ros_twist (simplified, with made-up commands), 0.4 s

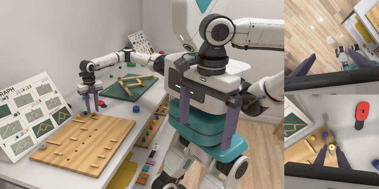R 365 -482 835, 0 0 -100, -100 6 0, 35. L 349 268 1107, 0 0 -100, 0 -100 0, 128. Base. Camera 749 570 1442, -51 -74 -43, -82 57 -2

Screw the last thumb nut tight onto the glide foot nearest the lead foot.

right_twist: {linear: {x: -0.001, y: 0.000, z: -0.043}, angular: {x: 0.00, y: 0.00, z: 0.04}}
right_gripper: {position: 0.035}
left_twist: {linear: {x: 0.000, y: 0.000, z: 0.000}, angular: {x: 0.00, y: 0.00, z: 0.00}}
left_gripper: {position: 0.128}
cmd_vel: {linear: {x: 0.000, y: 0.000}, angular: {z: 0.000}}
